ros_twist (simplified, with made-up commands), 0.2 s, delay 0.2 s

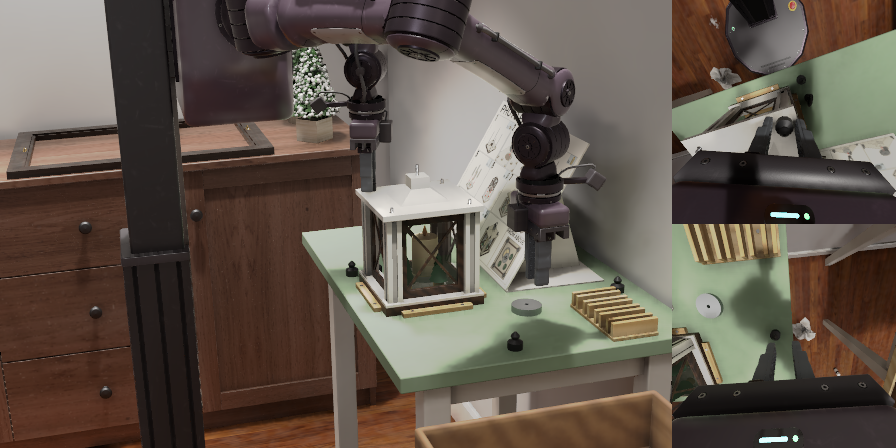R 455 -338 132, 0 0 -100, 2 -100 0, 22. L 281 24 199, 0 0 -100, 38 93 0, 31. Base. Camera -124 -1646 682, 19 93 -31, 98 -21 -4

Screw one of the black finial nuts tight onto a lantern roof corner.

right_twist: {linear: {x: 0.000, y: 0.000, z: 0.000}, angular: {x: 0.00, y: 0.00, z: 0.00}}
right_gripper: {position: 0.022}
left_twist: {linear: {x: 0.000, y: 0.002, z: 0.000}, angular: {x: 0.00, y: 0.01, z: 2.04}}
left_gripper: {position: 0.031}
cmd_vel: {linear: {x: 0.000, y: 0.000}, angular: {z: 0.00}}
